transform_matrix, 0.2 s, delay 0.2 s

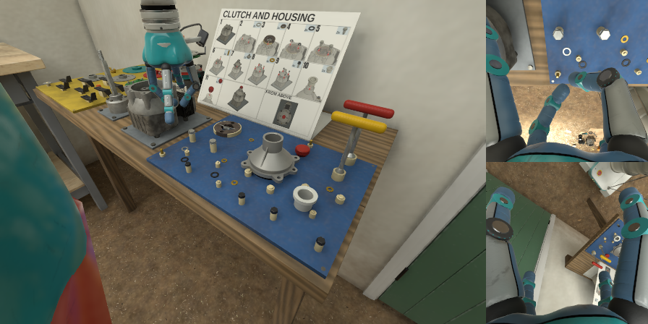R 383 -249 1301, 0 0 -100, 0 100 0, 126, tips 0 -73 123, 72 0 123, 0 72 123, -72 0 123. L 321 462 921, 0 1 -100, 81 -59 0, 3, tips 0 12 120, 91 0 113, 0 -5 117, -91 0 113. Base. Head 47 37. Camera 135 64 1089, 54 58 -61, 73 -68 0
right matrix: -1.000 0.000 -0.001 0.383 0.000 1.000 0.000 -0.249 0.001 0.000 -1.000 1.301; gripper: 0.126; thumb: 0.000 -0.073 0.123; index: 0.072 0.000 0.123; middle: 0.000 0.072 0.123; ring: -0.072 0.000 0.123
left matrix: 0.589 0.808 0.002 0.321 0.808 -0.589 0.006 0.462 0.006 -0.002 -1.000 0.921; gripper: 0.003; thumb: 0.000 0.012 0.120; index: 0.091 0.000 0.113; middle: 0.000 -0.005 0.117; ring: -0.091 0.000 0.113
base: 0.000 0.000 0.000
head: 0.823 0.653

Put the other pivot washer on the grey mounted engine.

left matrix: 0.709 0.706 0.003 0.321 0.706 -0.709 0.008 0.462 0.008 -0.004 -1.000 0.903; gripper: 0.023; thumb: 0.000 0.018 0.123; index: 0.096 0.000 0.109; middle: 0.000 -0.018 0.123; ring: -0.096 0.000 0.109
head: 0.822 0.652
